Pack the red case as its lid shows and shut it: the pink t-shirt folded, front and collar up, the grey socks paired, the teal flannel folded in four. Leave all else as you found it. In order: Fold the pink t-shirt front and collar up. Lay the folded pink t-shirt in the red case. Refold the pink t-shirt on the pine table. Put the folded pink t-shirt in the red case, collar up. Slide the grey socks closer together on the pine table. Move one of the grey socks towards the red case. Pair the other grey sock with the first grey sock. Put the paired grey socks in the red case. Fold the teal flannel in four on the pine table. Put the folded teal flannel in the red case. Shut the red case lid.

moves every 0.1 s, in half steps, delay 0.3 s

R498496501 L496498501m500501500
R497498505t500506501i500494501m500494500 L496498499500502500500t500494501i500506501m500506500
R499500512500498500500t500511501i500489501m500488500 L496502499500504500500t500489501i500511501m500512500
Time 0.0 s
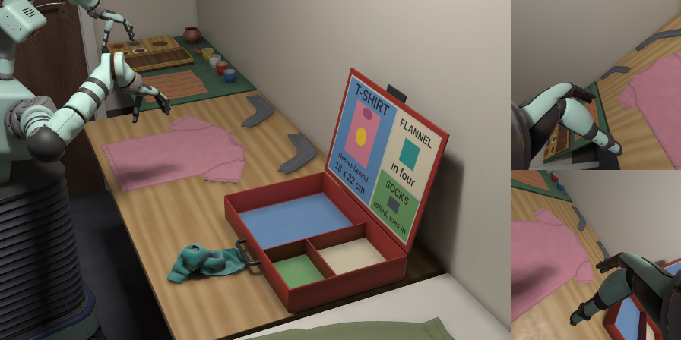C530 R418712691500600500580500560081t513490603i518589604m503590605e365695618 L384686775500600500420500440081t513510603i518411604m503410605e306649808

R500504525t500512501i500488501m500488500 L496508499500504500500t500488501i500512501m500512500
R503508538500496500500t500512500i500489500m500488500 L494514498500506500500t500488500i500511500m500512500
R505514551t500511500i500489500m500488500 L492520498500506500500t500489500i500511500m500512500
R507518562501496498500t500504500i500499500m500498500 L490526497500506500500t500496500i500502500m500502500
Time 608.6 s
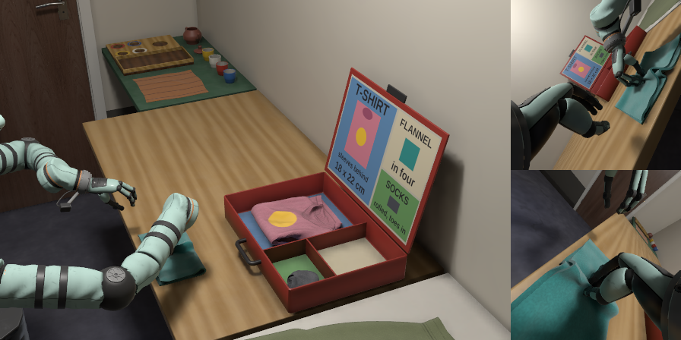C530 R437770609500600500461500592004t514528604i518544605m503545605e420729522 L406751633546586519412547500022t513478604i518443606m503443605e326739686

R499462498
R499470498t504539478m499486493
R499480498
R498488499i497474485
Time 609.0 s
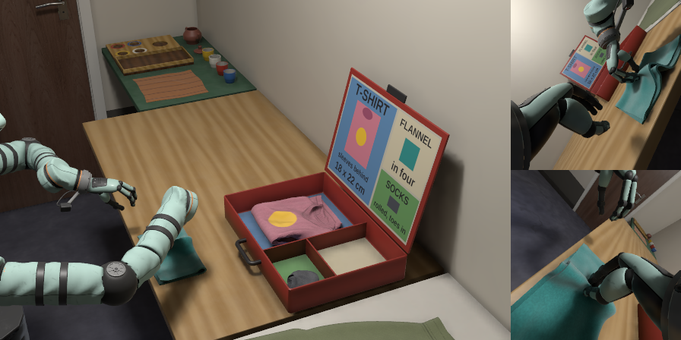C530 R437764610500600500461500592004t514528604i518543605m506545605e421724522 L406751633547586520412547500022t513478604i518443606m503443605e325739686

Ri497473484m502486492
Rt505540477
hold
R499496498
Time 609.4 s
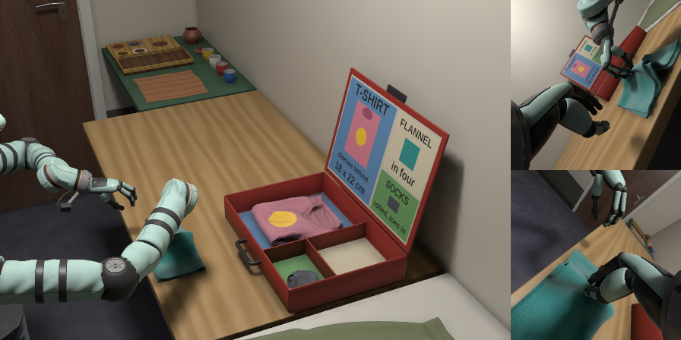C530 R437760610500600500462500592004t513528604i518543606m502544605e421723522 L406751633546586520412547500022t513478604i518443606m503443605e325739686

R499492498
R499484496
R499472496
R499464496
R499456496
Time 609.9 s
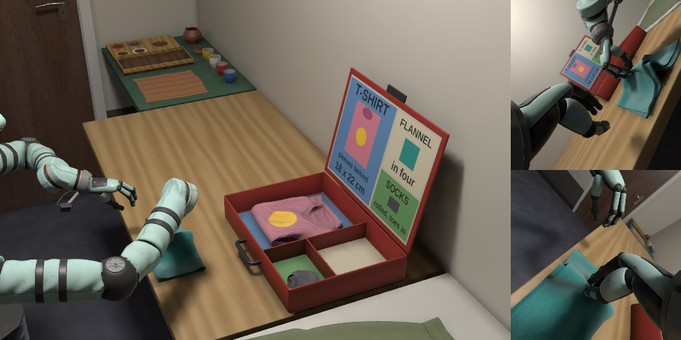C530 R437759610500600500461500592004t514528604i518543606m503544605e422722522 L406751633546586519412547500022t513478604i518443606m503443605e325739686

R499450496
R500450494
R500450494
R499454496
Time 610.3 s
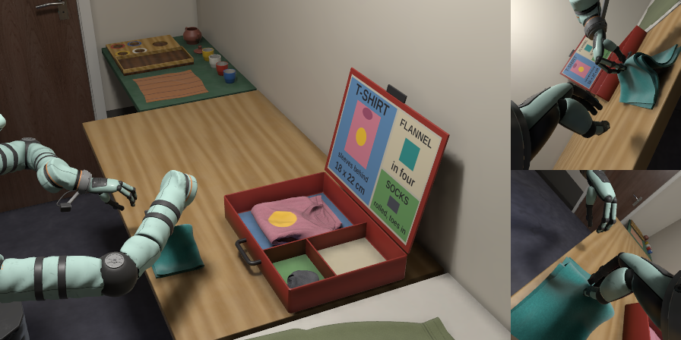C530 R437751609500600500462500592004t514528604i518543606m503544605e422717521 L406751633546586520412547500022t513478604i518443606m503443605e325739686

R499460496
R499472496
R499480498
R499488498
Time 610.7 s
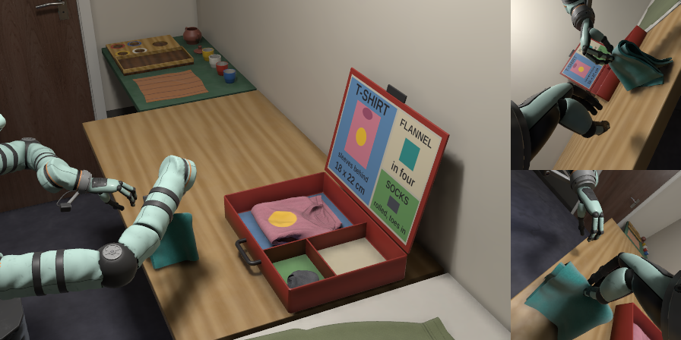C530 R438741608500600500462500592004t514528604i518543606m503544605e422712522 L406751633546586520412547500022t513478604i518443606m503443605e325739686

hold
hold
hold
hold
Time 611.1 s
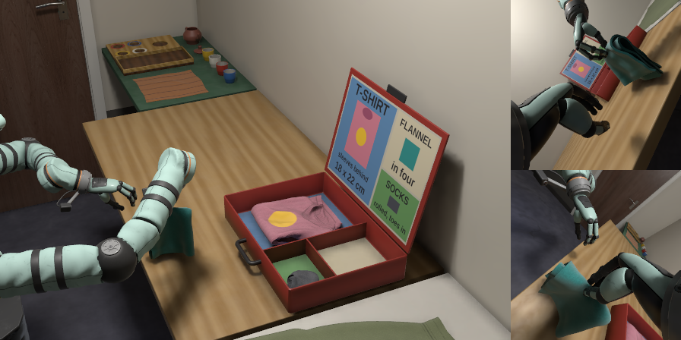C530 R438738608500600500462500592004t514528604i518543606m503544605e422710522 L406751633546586519412547500022t513478604i518443606m503443605e325739686

hold
R499498496
hold
hold
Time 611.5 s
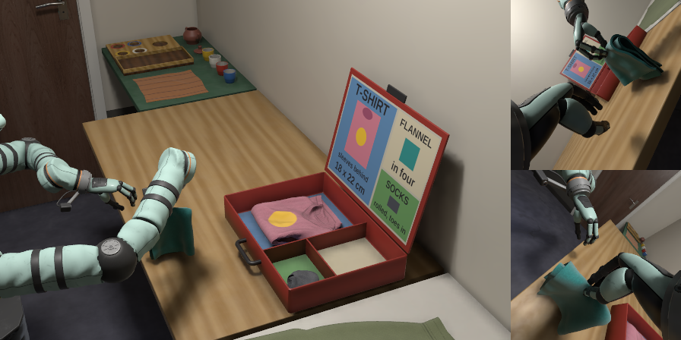C530 R438738608500600500462500592004t514528604i518543606m503544605e422710522 L406751633546586519412547500022t513478604i518443606m503443605e325739686

hold
hold
hold
hold
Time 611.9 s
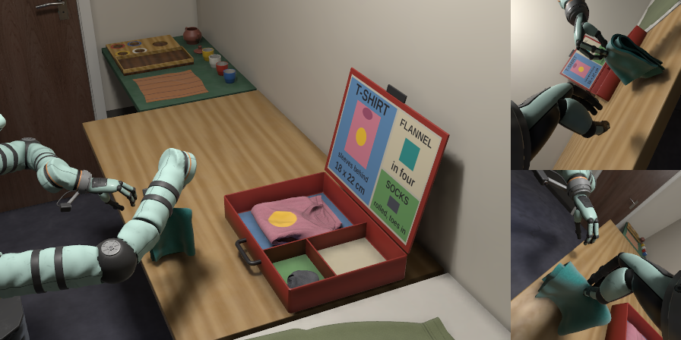C530 R438738608500600500462500592004t514528604i518543606m503544605e422711521 L406751633546586519412547500022t513478604i518443606m503443605e325739686

hold
hold
hold
hold
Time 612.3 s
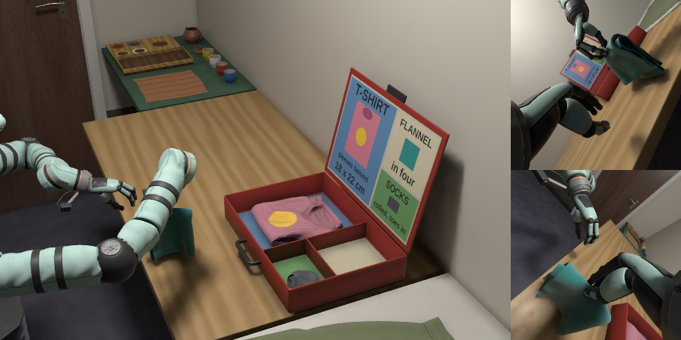C530 R438738608500600500462500592004t514528604i518543606m503544605e422711521 L406751633546586519412547500022t513478604i518443606m503443605e325739686

hold
hold
hold
hold
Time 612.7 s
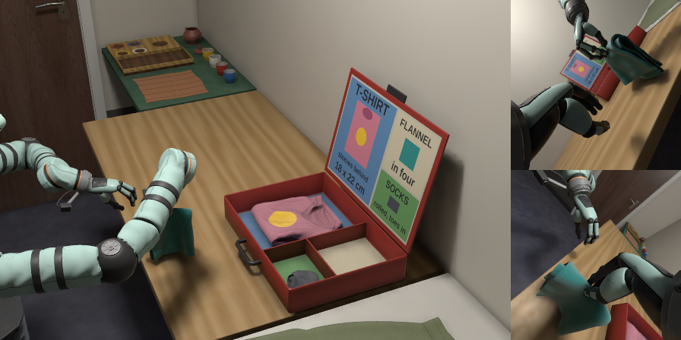C530 R438738608500600500462500592004t514528604i518543606m503544605e422711521 L406751633546586519412547500022t513478604i518443606m503443605e325739686

R495496495500508500500
R492494490500518500500
R486492482500524500500
R481490477500526500500
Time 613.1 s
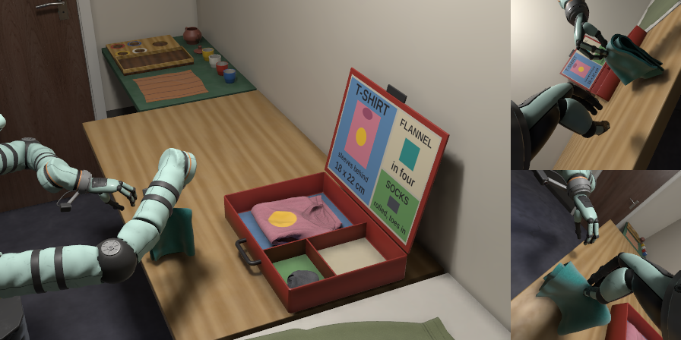C530 R438738607500600500464500593004t513528604i518543606m503544605e422711521 L406751633546586519412547500022t513478604i518443606m503443605e325739686

R479488470500530500500
R478488465500532500500
R475488462500534500500
R471486461500536500500m502485492e494470451
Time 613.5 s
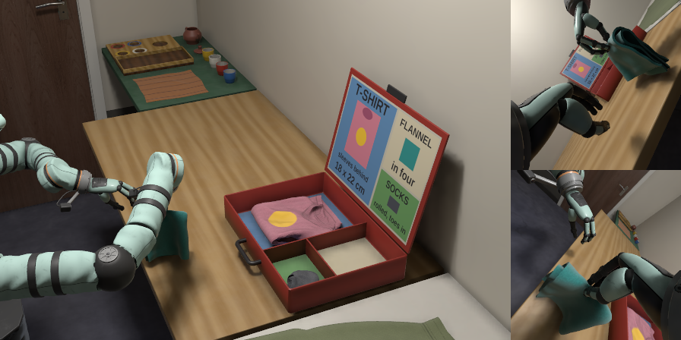C530 R434737603500600500484500599004t512528604i518543606m503545605e423708511 L406751633546586519412547501022t513478604i518443606m503443605e325739686

R469488459499536502500
R469488459499536502500
R473488462498536499500
R474490464498536499500
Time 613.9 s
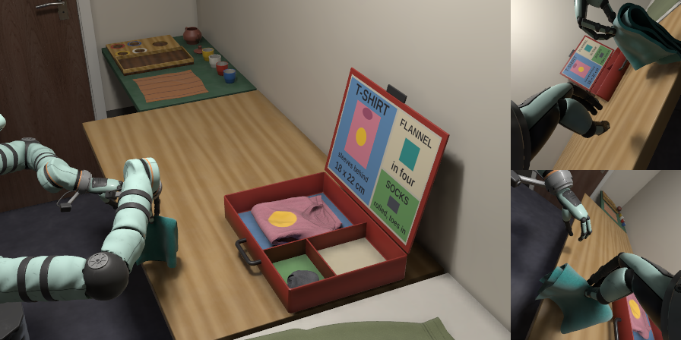C530 R429735594500600500511500599004t511527604i518542605m502545606e422702499 L406751633546586519412547501022t513478604i518443606m503443605e325739686

R475492469499536502500
R476494471499534502500
R477496476500532500500
R479498478500530500500
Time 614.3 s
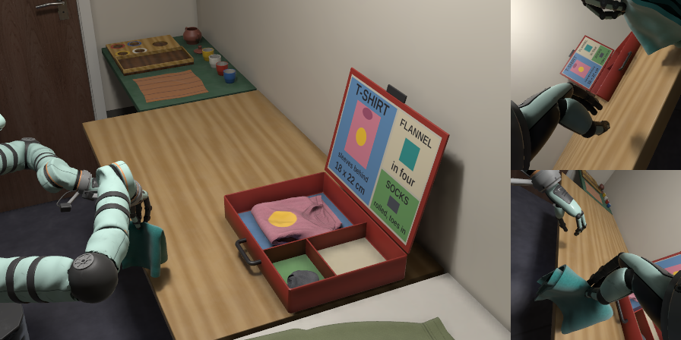C530 R423734586501600500538500592003t510528604i518542605m502545606e419696491 L406751633546586519412547501022t513478604i518443606m503443605e325739686

R479498478498528501500
R479500478498528501500
R479502478500528500500
R479504478500528500500
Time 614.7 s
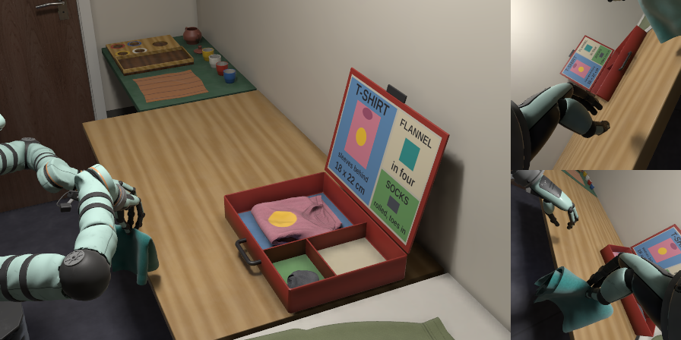C530 R419734581500600500558500581003t509528604i518541605m502545606e417692489 L406751633546586520412547501022t513478604i518443606m503443605e325739686

R480504480500528500500
R484506483498526499500
R485506486498526499500
R487506488499528502500
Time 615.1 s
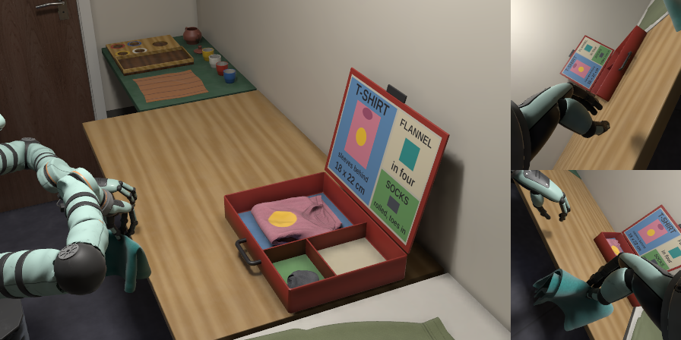C530 R415735577500600501575499567003t508528604i518541605m502546606e416688488 L406751633546586520412547501022t513478604i518443606m503443605e326739686

R490508491499528502500
R493510494498526499500
R495516497498518499500t511540478
R497520497500508500500
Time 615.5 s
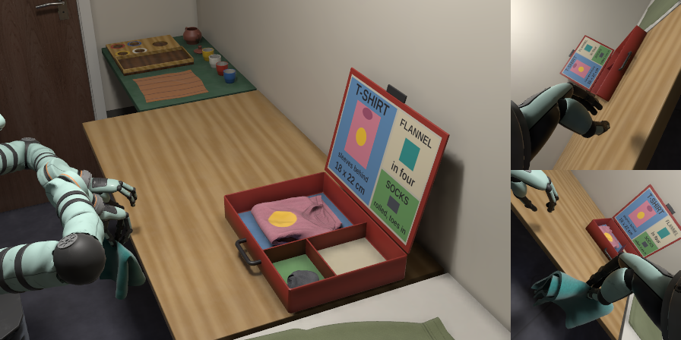C530 R412737574500600500587500550003t507528604i518540605m502546606e416684492 L406751633546586520412547500022t513478604i518443606m503443605e326739686

R499528498500504500500
R500534500500504500500i497476485
R500538500
R500536500500502500500
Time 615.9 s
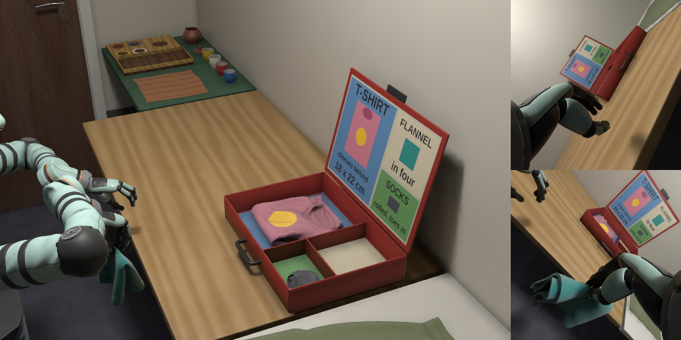C530 R412743574500600500591500541002t506528604i517540605m502546606e417685495 L406751633546586519412547500022t513478604i518443606m503443605e326739686

R502528501500504500500
R502520501500504500500m502483490
R506512502499502502500
R511506505498500506500
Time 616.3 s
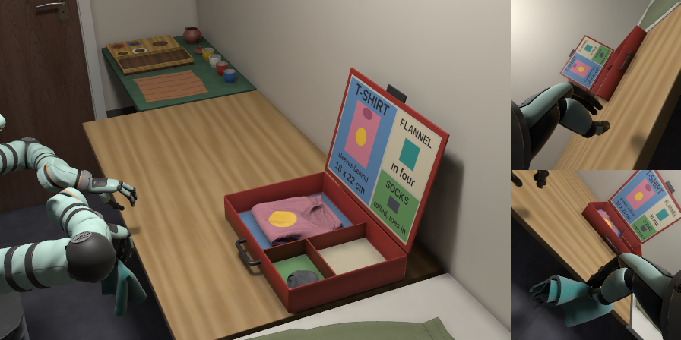C530 R413751574500600500592500539002t506528604i518540605m502546606e419690498 L406751633546586520412547500022t513478604i518443606m503443605e326739686

R517502506496500507500
R523502508496500509500
R530500512497500510500
R534500513498500508500t512541477
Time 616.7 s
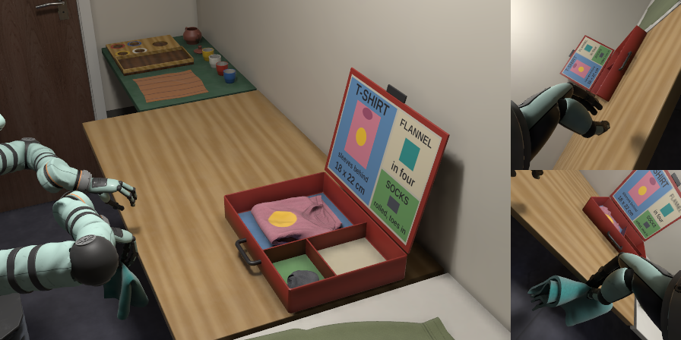C530 R415753575496600498592504538002t506528604i518539604m504546606e420692498 L406751633546586520412547501022t513478604i518443606m503443605e326739686

R534500513498500508500
R533500515496500507500
R531502514496500507500
R532502512498500508500
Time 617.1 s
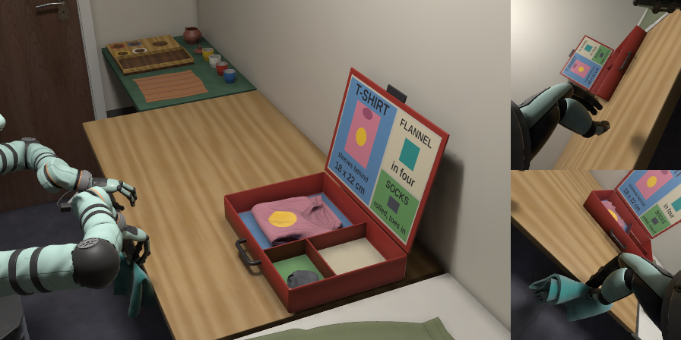C530 R422754578489599495592512538002t506528604i518539604m504546606e420694499 L406751633546586520412547500022t513478604i518443606m503443605e326739686

R532502512497500512500
R530506512494500515500
R532510512494500517500
R534510513494500517500
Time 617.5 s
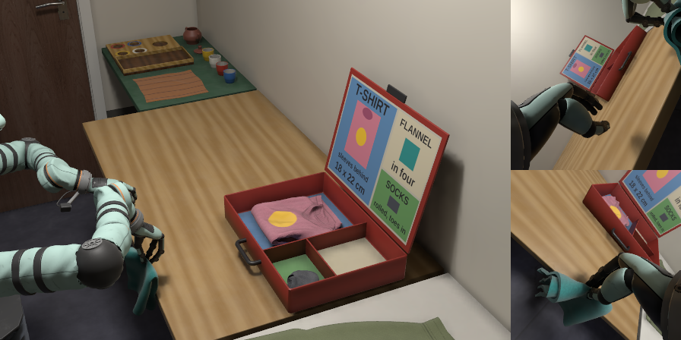C530 R430755581481598492590520537002t506528604i518539604m504546606e421696501 L406751633546586520412547500022t513478604i518443606m503443605e326739686

R532510512494500515500
R526508511494500515500
R519506507495500513500
R513504505496500509500m501483491
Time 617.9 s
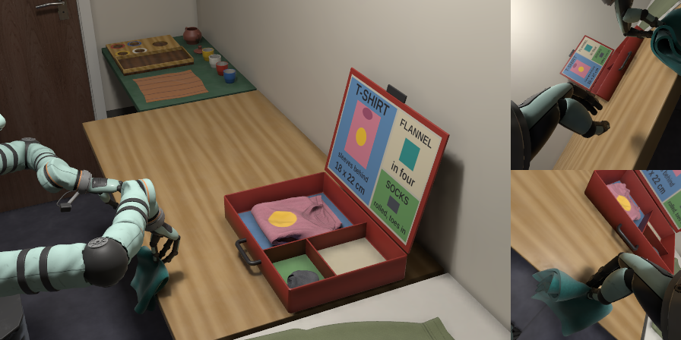C530 R437758584468594487587534536002t506528604i518539604m504546606e422700507 L406751633546586520412547500022t513478604i518443606m503443605e326739686

R505500503498500506500
hold
hold
hold
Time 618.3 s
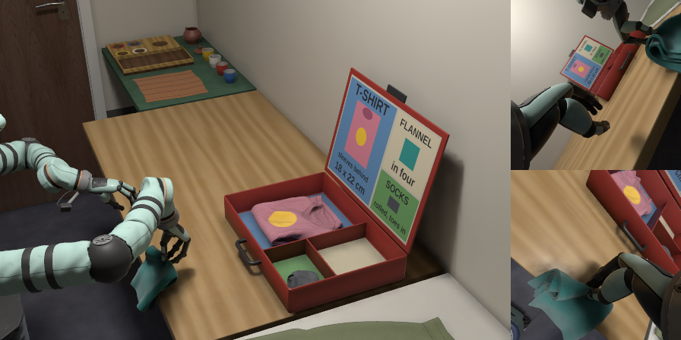C530 R440760586461591484584542535002t506527604i518539604m503545606e423701511 L406751633546586520412547500022t513478604i518443606m503443605e326739686

hold
R502500501498500501500
R508504502497500505500
R512510503496500509500
R517514506495500511500
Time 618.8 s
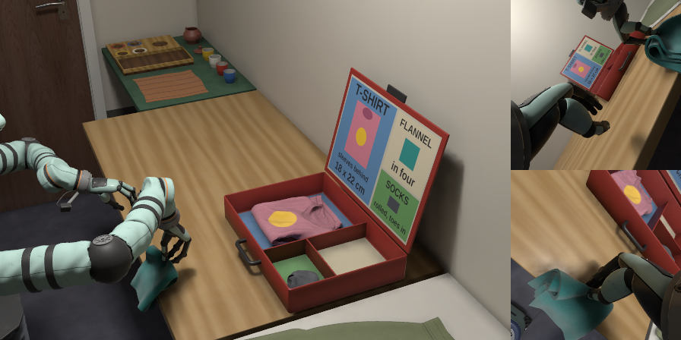C530 R440760586461591484584543535002t506527604i518539604m503545606e423702512 L406751633546586520412547500022t513478604i518443606m503443605e325739686

R519516507495500511500
R521518507495500511500
R521518507497500512500
R517516506497500512500
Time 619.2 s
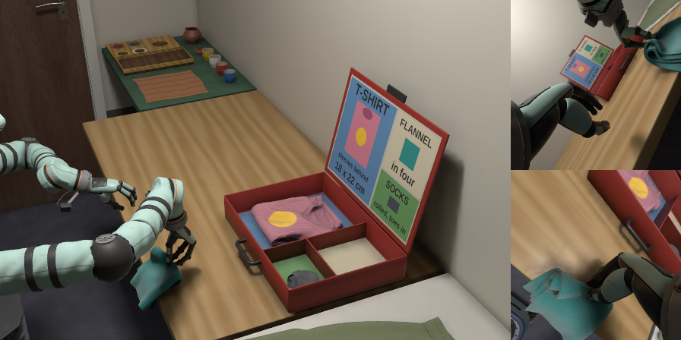C530 R443763587454587480580550533002t506527604i518539604m503545606e423705517 L406751633546586520412547500022t513478604i518443606m503443605e326739686

R511510505496500509500
R506506502497500505500
hold
R499498498
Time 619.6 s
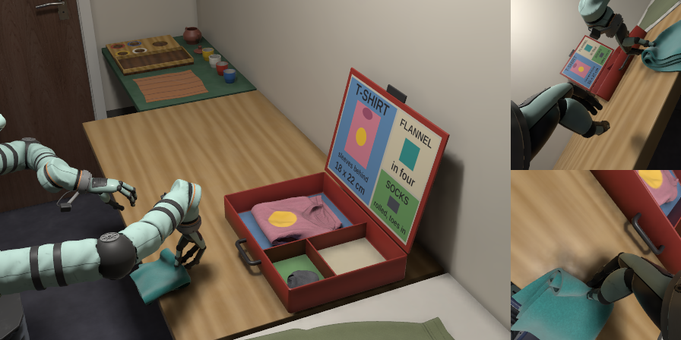C530 R448767589446581478575558531002t506527604i518538604m503545606e422709524 L406751633546586520412547500022t513478604i518443606m503443605e326739686

R499496498500500500500
hold
hold
R497496497t512541478
R495494497t510532486i498486492m501490494
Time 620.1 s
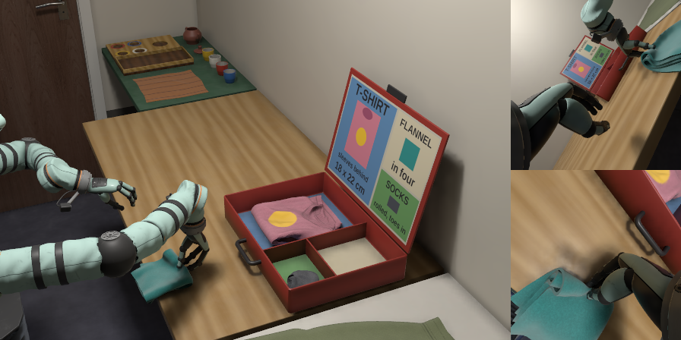C530 R448768589445580477574560530002t506527604i518538604m503545606e422709525 L406751633546586519412547500022t513478604i518443606m503443605e325739686

R493492496t508511497i500506501m500503498
R493492496t507495500i500517502m500511499
R493492496t507492500i500519501m500511499
R493492496t505490500i499514498m500509499
R493492496t502494500i500506499m500504500
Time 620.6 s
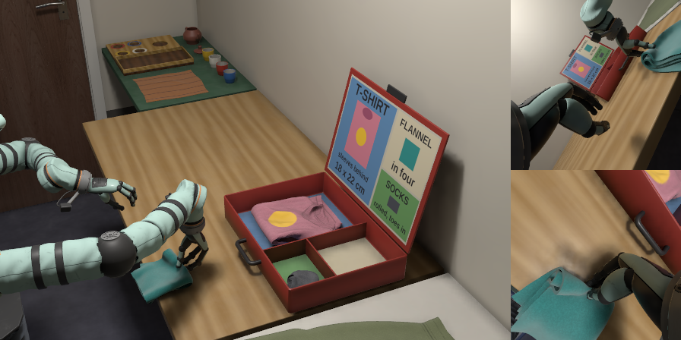C530 R448767589445580477574560530005t507529604i518544606m503550606e422709524 L406751633546586519412547500022t513478604i518443606m503443605e325739686

Rt500499500i500500499m500501500
R501494498501500498500i500498500m500499500
R506494502
R513494505503500497500m500499500
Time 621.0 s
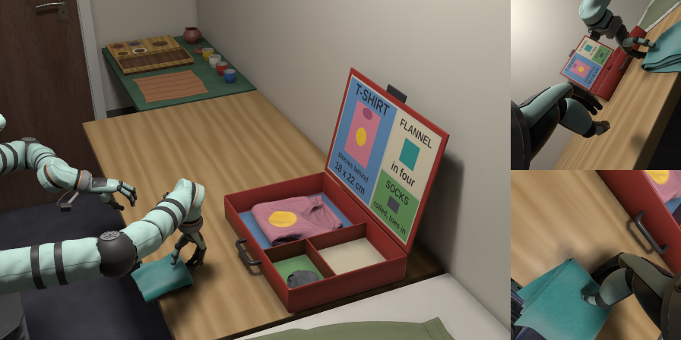C530 R446766588445580477574560530027t514520604i518560605m503559605e422708523 L406751633546586519412547500022t513478604i518443606m503443605e325739686

R517492506503500495500
R519492507502500494500
R519490507502500492500
R514490504504500493500
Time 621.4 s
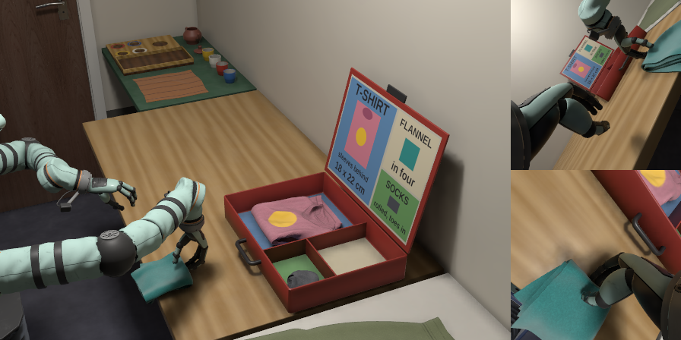C530 R449765589446581478575558531025t513521604i517558605m503558605e422708525 L406751633546586519412547500022t513478604i518443606m503443605e325739686

R508488502504500493500
R501482498506498485500
R489474493510496478500
R480466489512494476500
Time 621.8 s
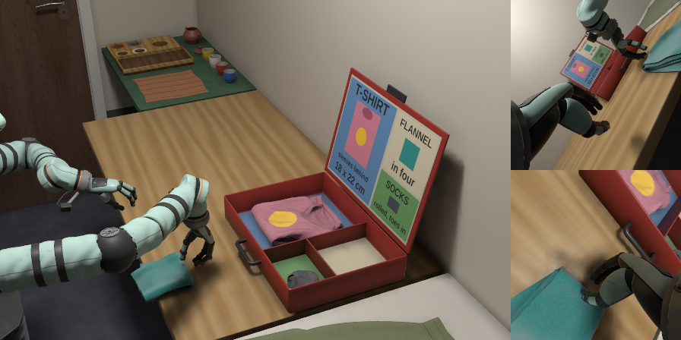C530 R453764591450584479578554532024t513521604i517558605m503558605e421708526 L406751633546586519412547500022t513478604i518443606m503443605e326739686

R477458486513494474500
R477458486510496476500
R479460486510496478500
R483468487509496482500
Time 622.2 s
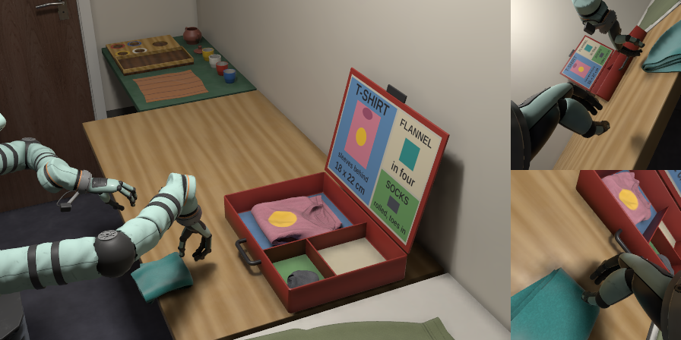C530 R451758590466593485584538538024t513521604i517558605m503558605e423702515 L406751633546586519412547501022t513478604i518443606m503443605e325739686

R486478492508496486500
R491488496504498491500
hold
hold
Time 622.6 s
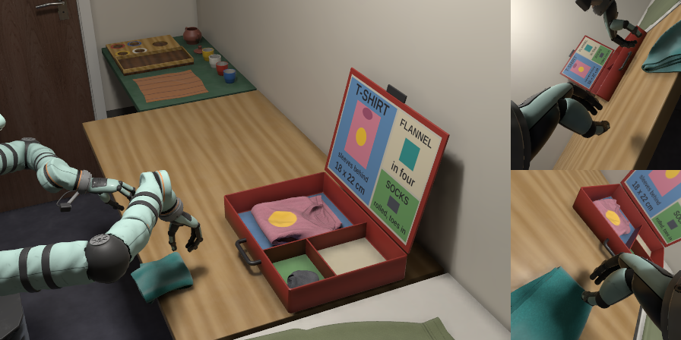C530 R448751588482598491588520543024t513521604i517558605m503558605e422699507 L406751633546586519412547501022t513478604i518443606m503443605e325739686

R493496496502498494500t500496500i500504500m500504500
R485494494506498485500t500490500i500510500m500510500
R475492493509498480500t500485500i500514500m500514500
R467492491510496478500t500483500i500517500m500517500
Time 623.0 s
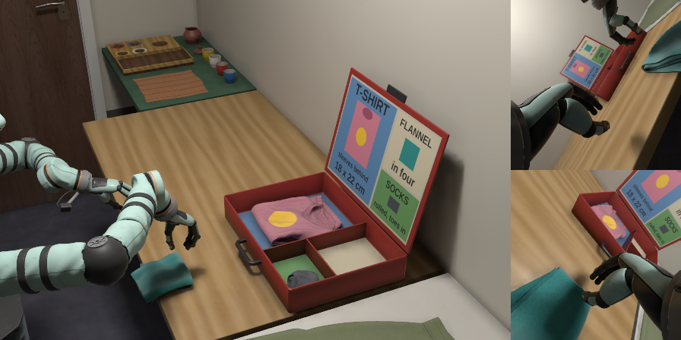C530 R447751587486599493588516544025t513521604i517558605m503558605e422698505 L406751633546586519412547500022t513478604i518443606m503443605e326739686

R459492489510496476500t500486500i500514500m500514500
R457492489511496474500
R455492490511496472500i500503500e497498487
R453494490511496472500
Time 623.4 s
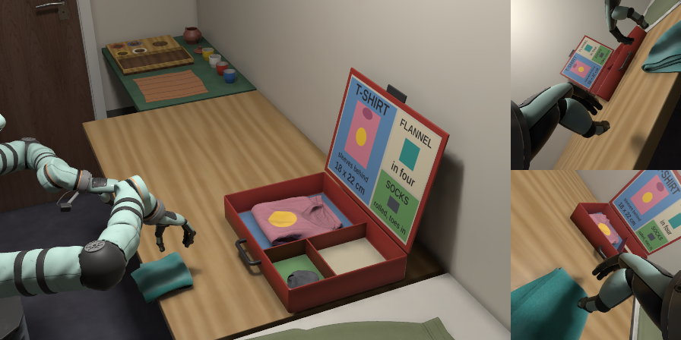C530 R442750586502600499588499547058t513504604i517575605m503575605e421698500 L406751633546586519412547501022t513478604i518443606m503443605e325739686

R455496490511496474500
R461498492511496474500
R466502495508496475500
R468508498508498477500
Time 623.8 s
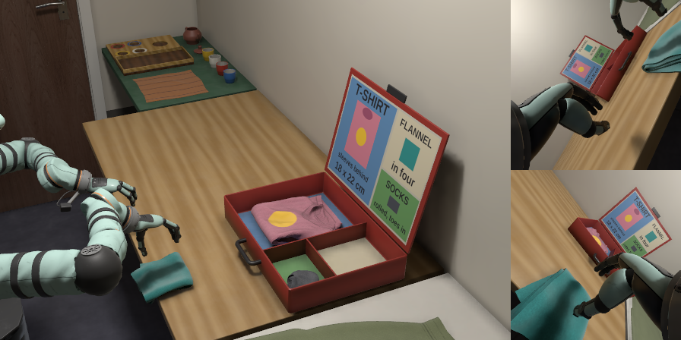C530 R433748584523597509584476548070t513498604i518580605m503581605e421698497 L406751633546586520412547501022t513478604i518443606m503443605e325739686

R467516500510500478500
R465522499510502478500
R465528499508500477500e507548535
R467532502508500477500
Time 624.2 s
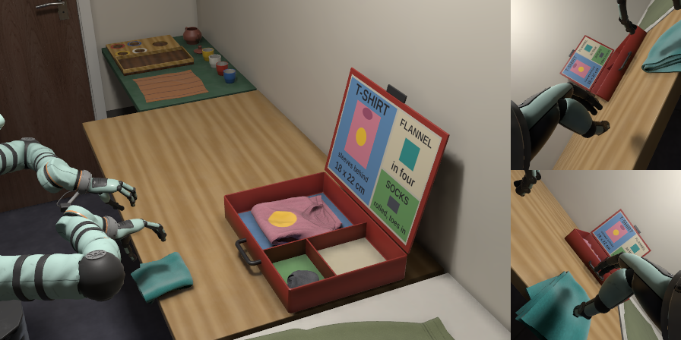C530 R426750584541590517577457547070t513498604i518580605m503581605e422704500 L406751633546586520412547500022t513478604i518443606m503443605e325739686

R470534503510500478500
R473536501510500478500e491584518
R473538499508500477500e485592511
R477536500510500478500e482584506
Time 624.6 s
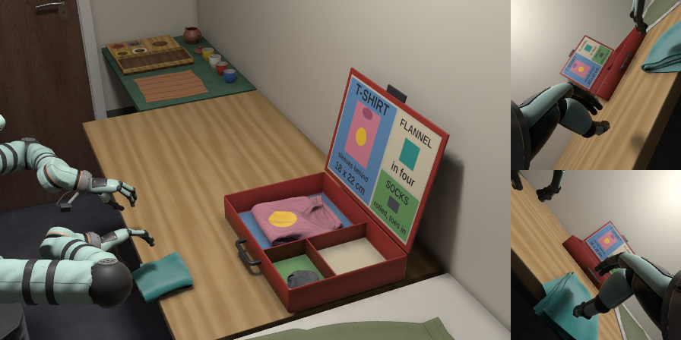C530 R420756584555580523568441544070t513498604i518580605m503581605e423718507 L406751633546586519412547500022t513478604i518443606m503443605e326739686

R484534500510500478500e481572501
R490532499507500479500e482556499
R494530498506500483500e484540498
R498528499505500487500e488528499
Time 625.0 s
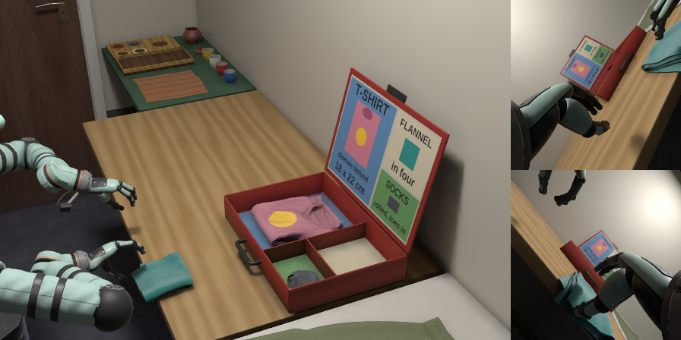C530 R415764585568568528557427539070t513498604i518580605m503581605e419737509 L406751633546586519412547500022t513478604i518443606m503443605e326739686

R500526500505500489500e489522501
R502524501505500489500e492518500
R502518501505498489500e492516500
R502512501505498489500e494512498
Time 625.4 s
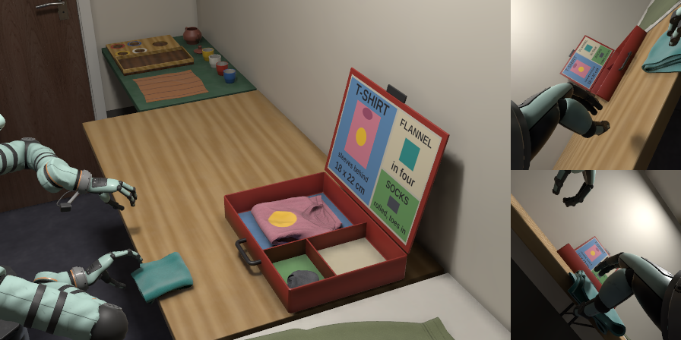C530 R414771585576558531548419535070t513498604i518580605m503581605e416745508 L406751633546586520412547500022t513478604i518443606m503443605e325739686

R510506503e498504499
R517500505e502496499
R525498508e504492499
R528496511
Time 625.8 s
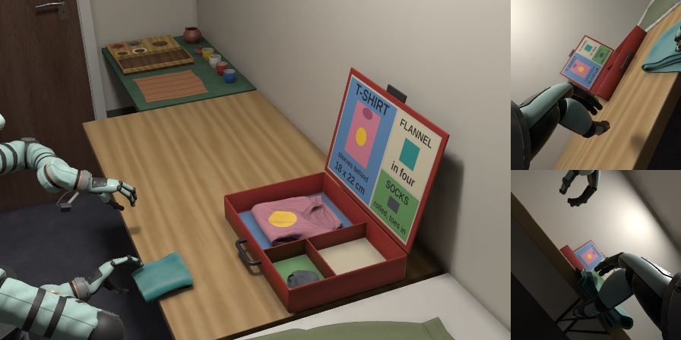C530 R416775586580550533540414532070t513498604i518580605m503581605e414748508 L406751633546586519412547500022t513478604i518443606m503443605e325739686

R523496508
R515498506
R508498502
R502496501
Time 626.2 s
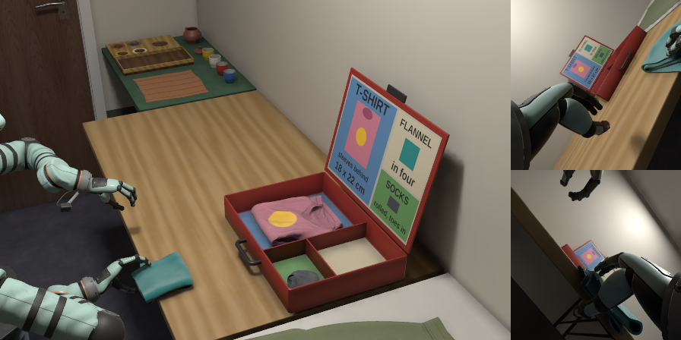C530 R421775588580550533540414532070t513498604i518580605m503581605e415746508 L406751633546586520412547500022t513478604i518443606m503443605e326739686

hold
hold
R499496498t500504500i500496500m500497500
R499494498t500506500i500494500m500495500
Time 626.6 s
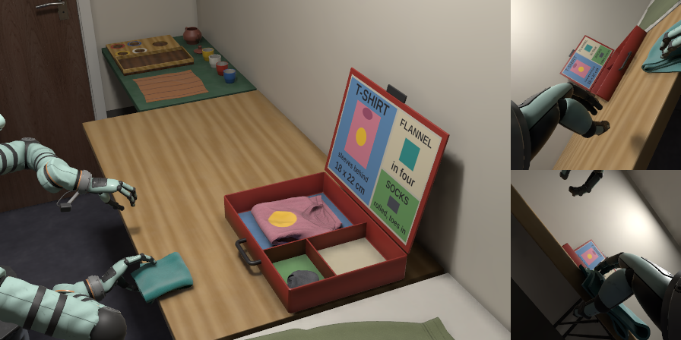C530 R423775589580550533540414532070t513498604i518580605m503581605e416745508 L406751633546586519412547500022t513478604i518443606m503443605e325739686

R497492497t500506500i500494500m500495500
Rt500506500i500494500m500495500
R497494497t500506500i500494500m500495500
R495492497t500506500i500494500m500495500
R495492495t500505500i500495500m500495500
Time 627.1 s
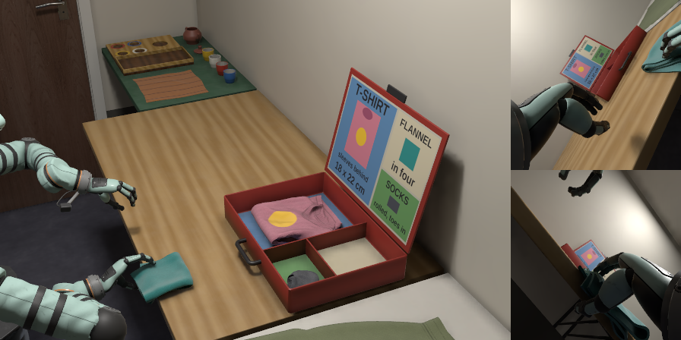C530 R423774589580550533541415532059t513504604i517574605m503576605e416745508 L406751633546586519412547500022t513478604i518443606m503443605e325739686

R495494495t500505500i500495500m500495500
R495492497i500495500m500495500
R495492497t499504500i500495500m500495500
R495492497t499504500i500495500m500495500
